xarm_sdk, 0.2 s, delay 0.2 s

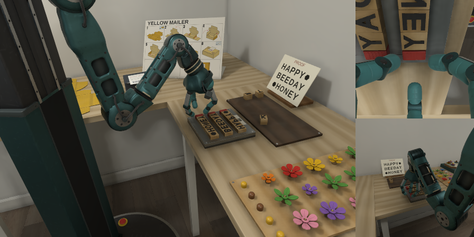R 330 199 896, -9 17 -98, -99 8 10, 37, tips 0 -28 152, 24 14 152, -21 12 151. Base. Camera 434 -594 1317, -19 85 -49, 98 17 -9
arm.set_servo_cartesian([329.6, 199.4, 896.4, 174.2, 9.3, -95.3])
arm.set_gripper_position(210)
arm.move_thumb(0.0, -28.1, 152.2)
arm.move_index(23.5, 13.6, 152.3)
arm.move_middle(-21.1, 12.2, 151.0)
base.move(0.0, 0.0, 0.0)

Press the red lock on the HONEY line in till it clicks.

arm.set_servo_cartesian([330.3, 197.7, 907.2, 174.1, 9.2, -95.3])
arm.set_gripper_position(223)
arm.move_thumb(0.0, -28.1, 152.8)
arm.move_index(24.1, 13.7, 152.2)
arm.move_middle(-23.9, 13.7, 152.5)
